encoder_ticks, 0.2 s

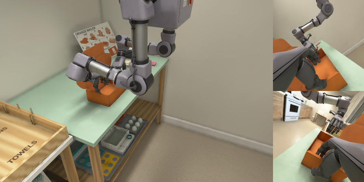R joints -4 -4 100 41 -104 -80, 310 -114 806, -19 13 -97, -1 99 13, 39, tips 15 20 124, 23 74 126, 5 74 125, -13 74 121, -34 75 110. L joints -9 1 112 56 -100 -79, 308 111 855, -4 -28 -96, 3 96 -28, 56, tips 15 -11 124, 24 -82 125, 5 -82 125, -14 -82 122, -35 -82 109. Torso joints 624. Base. Camera -287 881 1430, 37 -76 -53, -90 -44 -1
2007,1998,3181,2518,866,1137,39,15,20,124,23,74,126,5,74,125,-13,74,121,-34,75,110,1945,2061,3324,2680,905,1149,56,15,-11,124,24,-82,125,5,-82,125,-14,-82,122,-35,-82,109,624,0,0,2048

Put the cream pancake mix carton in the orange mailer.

1974,2017,3286,2574,864,1129,40,15,20,124,23,75,126,5,74,125,-13,74,121,-34,75,110,1945,2061,3324,2679,905,1149,55,15,-12,124,24,-81,125,5,-82,125,-14,-82,122,-36,-82,109,624,0,0,2048
